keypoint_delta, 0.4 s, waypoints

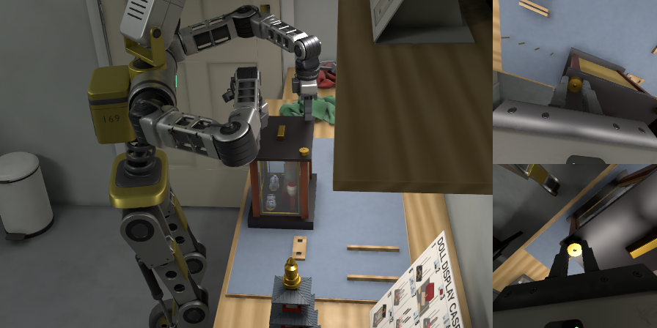R -39 917 1512, 0 100 0, 54 0 84, 23. L 126 916 1692, 0 100 0, -1 0 -100, 25. Base. Camera 1186, -3 54 84, 100 6 0

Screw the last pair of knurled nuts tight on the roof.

R500499499504500526492500475 L499499500493500527511500474 B500500500
